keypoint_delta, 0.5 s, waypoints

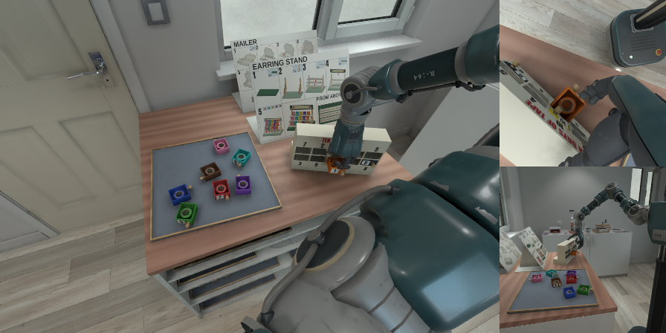R 269 450 488, 1 75 66, 10 65 -75, 91, tips 15 -7 124, 24 99 125, 6 99 125, -10 40 66, -21 39 59. Base. Head -50 48. Camera 1420, 0 74 67, 100 0 0

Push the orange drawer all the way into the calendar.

R497515500532483504495490522t500500500i500500500m500500500r500500500l500500500 B500500500
